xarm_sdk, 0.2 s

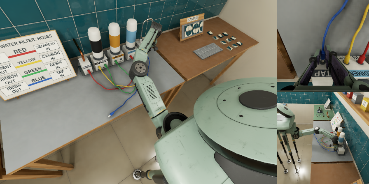R 845 -283 908, 17 1 -99, -1 100 0, 14. Base. Camera 195 289 1616, 42 -36 -83, -52 -84 11
arm.set_servo_cartesian([844.8, -283.3, 907.9, 179.8, 9.6, -179.2])
arm.set_gripper_position(96)
base.move(0.0, 0.0, 0.0)

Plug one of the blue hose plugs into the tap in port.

arm.set_servo_cartesian([850.5, -284.0, 907.8, 179.7, 10.0, -179.2])
arm.set_gripper_position(0)
base.move(0.1, 0.0, 0.0)
